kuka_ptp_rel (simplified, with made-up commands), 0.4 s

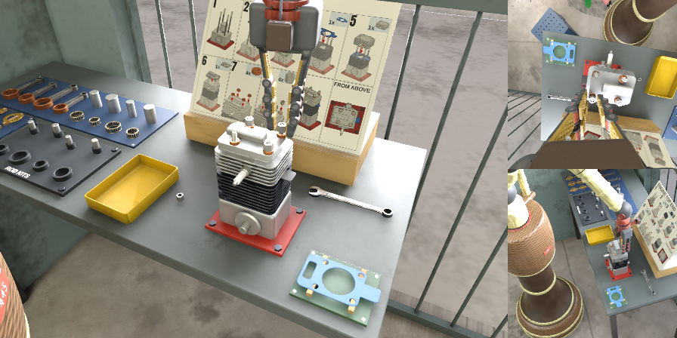R joints -15 26 35 82 0 37 140, 609 161 226, 0 0 -100, -83 56 0, 20. Torso joints 408. Camera 403 -329 542, 24 75 -62, 95 -31 -1

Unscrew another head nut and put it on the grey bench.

PTP_REL {A1 0.04, A2 -0.24, A3 0.14, A4 0.23, A5 0.10, A6 -0.40, A7 4.13}
GRIP(8.2)
